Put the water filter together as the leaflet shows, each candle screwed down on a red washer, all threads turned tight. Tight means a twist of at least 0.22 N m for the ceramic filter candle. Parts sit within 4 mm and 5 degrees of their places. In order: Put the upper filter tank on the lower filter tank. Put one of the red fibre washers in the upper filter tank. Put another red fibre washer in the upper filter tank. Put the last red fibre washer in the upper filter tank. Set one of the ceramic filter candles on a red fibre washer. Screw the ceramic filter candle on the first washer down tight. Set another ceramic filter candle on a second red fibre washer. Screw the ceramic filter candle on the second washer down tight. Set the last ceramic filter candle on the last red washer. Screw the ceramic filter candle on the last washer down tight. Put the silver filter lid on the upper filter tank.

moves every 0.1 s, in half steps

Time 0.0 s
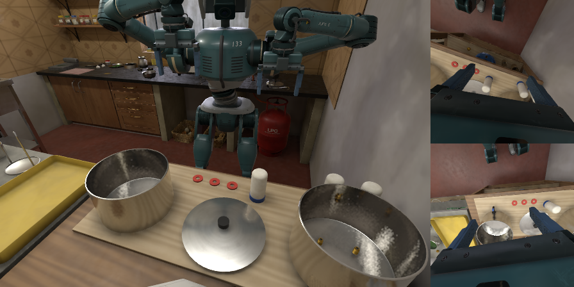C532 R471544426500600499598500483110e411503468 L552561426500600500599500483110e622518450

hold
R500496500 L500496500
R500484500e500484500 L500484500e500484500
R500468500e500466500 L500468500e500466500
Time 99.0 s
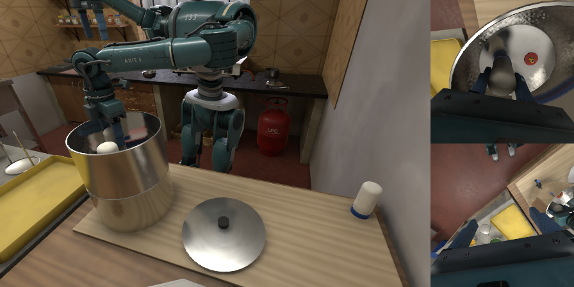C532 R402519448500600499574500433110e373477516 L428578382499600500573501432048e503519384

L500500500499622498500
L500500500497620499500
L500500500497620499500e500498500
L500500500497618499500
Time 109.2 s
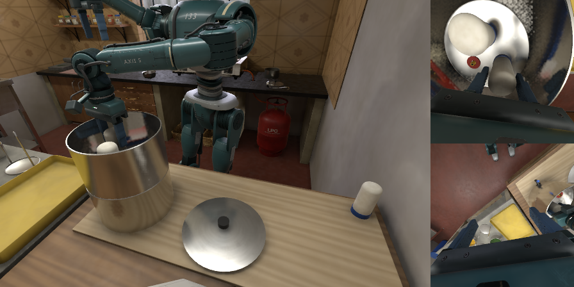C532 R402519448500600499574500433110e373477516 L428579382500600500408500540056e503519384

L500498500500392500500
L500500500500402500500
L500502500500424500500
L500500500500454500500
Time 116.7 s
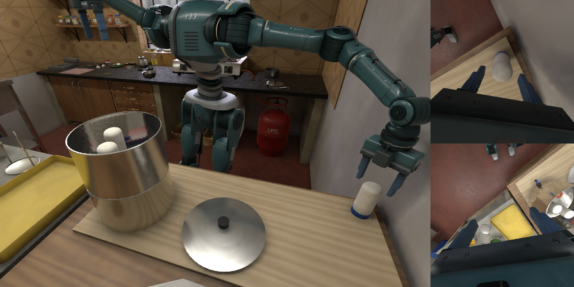C532 R402519448500600499574500433110e373477516 L606606358498600500551501414070e593525427

L499552498
L500534500
L500516500
hold
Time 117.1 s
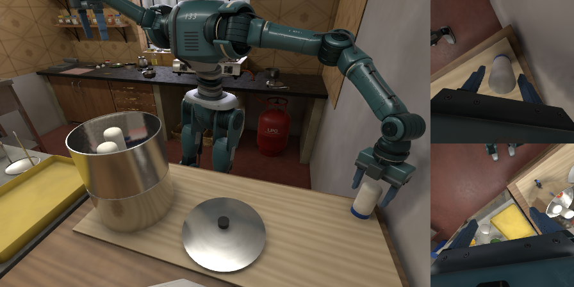C532 R402519448500600499574500433110e373477516 L606614358499600499550500413070e591526424

hold
L500500500500500500466
hold
hold
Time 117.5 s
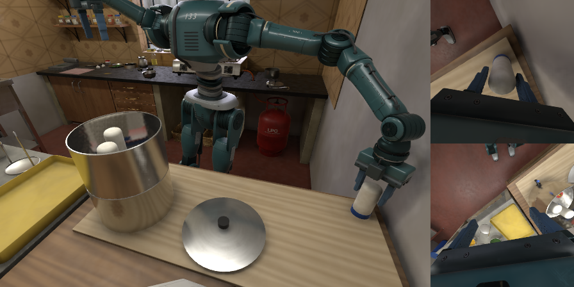C532 R402519448500600499574500433110e373477516 L606615358499600499550500413052e591526424

hold
hold
hold
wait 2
L500486500
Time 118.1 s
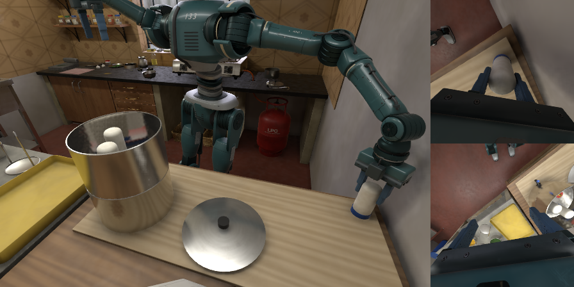C532 R402519448500600499574500433110e373477516 L606614358498600499550500413047e591526424

L498468501
L489446501501498502500
L477426503501496502500
L451416504500488500500
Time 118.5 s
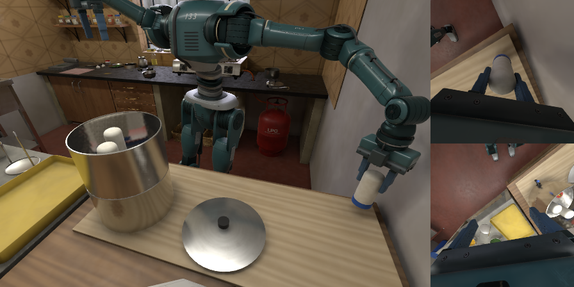C532 R402519448500600499574500433110e373477516 L603601359498600499552500415047e594523429

L428414507500480500500
L408420508498470501500e512488528
L400426510498462501500e507496519
L395432510501452502500e501498502
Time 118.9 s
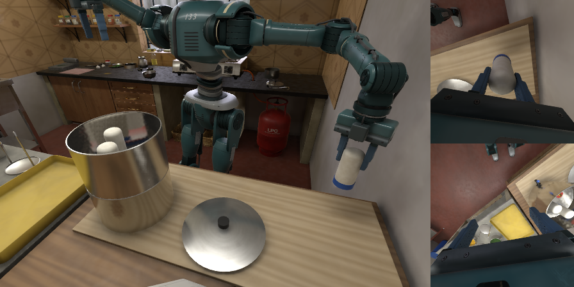C532 R402519448500600499574500433110e373477516 L583584361499600498571499430047e596520435

L391440510501446502500
L388444509501442502500
L386446510501440502500
L383446511501438502500
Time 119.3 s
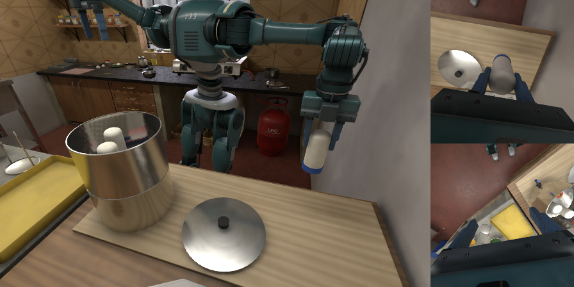C532 R402519448499600499574500433110e373477516 L560572363500600499594500467047e595519432

L383448511501438502500
L385452512501440502500
L384454513501440502500
L381454512501438502500
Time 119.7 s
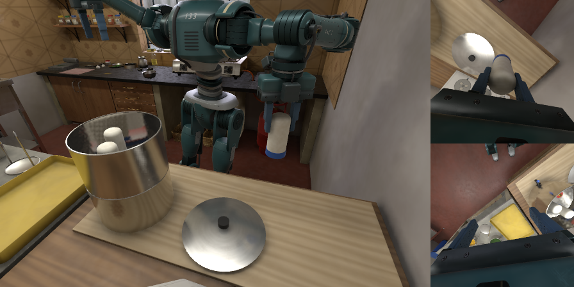C532 R402519448499600499574500433110e373477516 L535561366500600500599500511047e590517420

L383456511501440502500
L381458512501440502500
L384460513500440500500
L382462514500438500500
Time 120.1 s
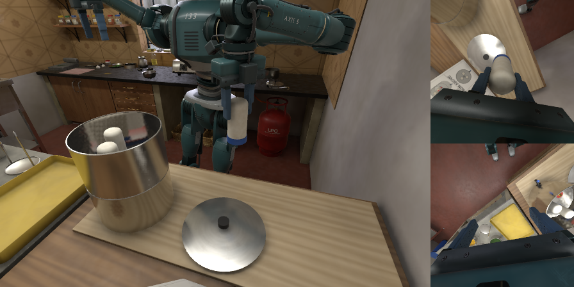C532 R402519448499600499574500433110e373477516 L510552369501600500585499553047e577515404

L379462513501438502500e415482433
L381464512501440502500e412478439
L381466512499440503500e407472448
L380470515499442503500e401478453
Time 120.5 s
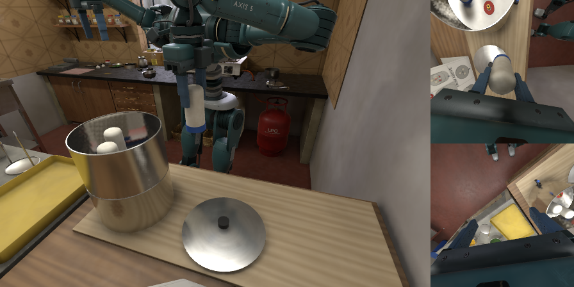C532 R402519448499600499574500433110e373477516 L484545372500600501553500585047e557511390

L379470513498448501500e395478460
L379478513500458500500e391478469
L381482512501468502500e392476480
L393490513499478503500
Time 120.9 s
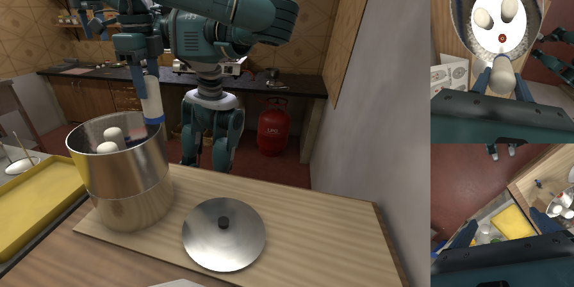C532 R402519448500600500574500433110e373477516 L459540375499600501527499596047e534506383

L410500511498486501500
L441512507
L470518502
L490512498
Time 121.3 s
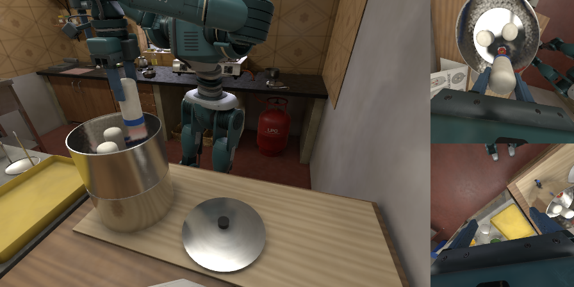C532 R402519448500600499574500433110e373477516 L447543376500600500523500597047e521505382

hold
hold
hold
L501512502
L501528502
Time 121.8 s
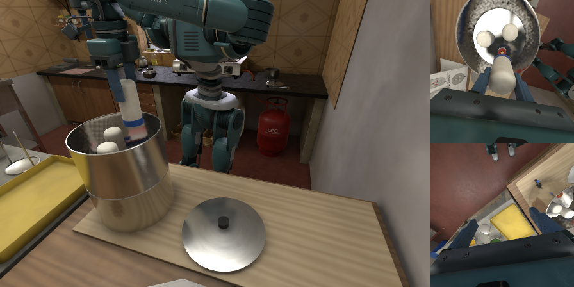C532 R402519448500600499574500433110e373477516 L447544376499600500523500597047e521506382

L500552500
L500572500
L501584502
L503586501e508528498
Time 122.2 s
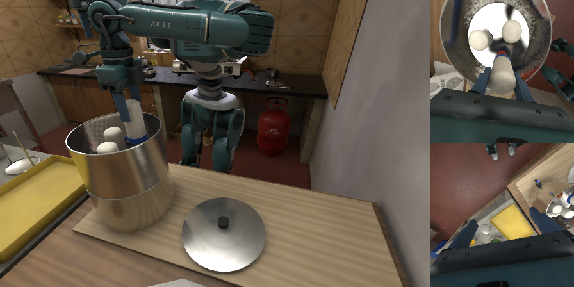C532 R402519448500600499574500433110e373477516 L447558376499600500523500597047e522512382

L503584501
L500572500
L500552500
L500534500
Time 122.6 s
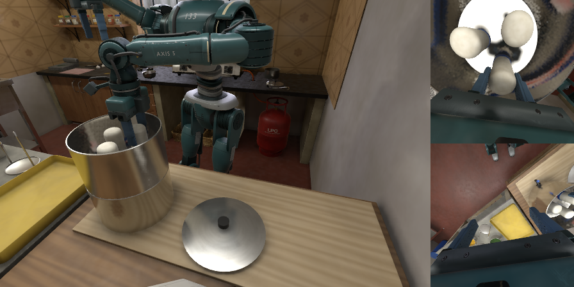C532 R402519448500600499574500433110e373477516 L447574376499600501523499597047e523518381

L500520500
L501514502
L501508502
L501504502
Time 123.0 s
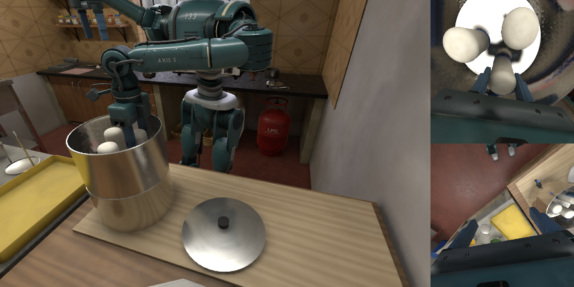C532 R402519448500600499574500433110e373477516 L447577376499600500523500597047e523519382

L501504502500500500500
hold
L501504502500506500500
L501504502500540500500
L501504502500576500500
